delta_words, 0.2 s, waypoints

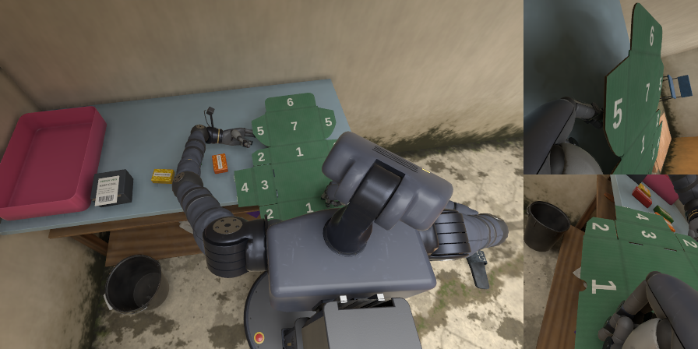R 233 982 463, -13 99 3, -97 -14 21, 0, tips 21 44 81, 17 48 124, 6 43 74, -10 40 66, -22 39 60. L -44 884 699, 84 -6 -53, -49 -47 -73, 96, tips 15 12 123, 24 -106 124, 7 -106 126, -10 -40 66, -21 -39 59. Base. Camera 972, -2 85 52, 100 2 0

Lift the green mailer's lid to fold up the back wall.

R away 1 cw 1t500501501i499503501m500500501r500500500l500499500 L right 32 away 6 tipaway 0t500500500i500500500m500500500r500500500l500500500 B500500500
